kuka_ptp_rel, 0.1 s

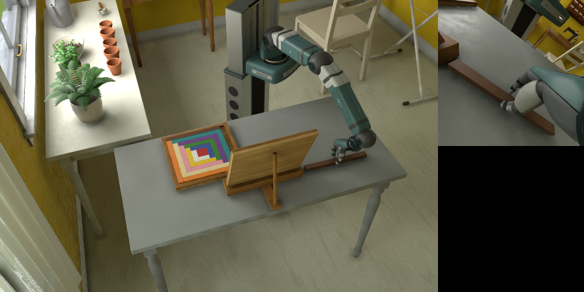R joints 25 74 50 91 -163, 544 -252 790, -5 -17 -98, -78 62 -7, 9, tips 15 30 124, 16 63 125, 6 44 69. Torso joints 620. Base. Camera 974 -1524 2216, -45 53 -72, 79 61 -5

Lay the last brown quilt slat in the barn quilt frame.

PTP_REL {A1 -0.09, A2 -2.99, A3 3.66, A4 -0.90, A5 2.23}
GRIP(0.0)
SET_middle({middle_x 0.0, middle_y 0.0, middle_z -0.9})
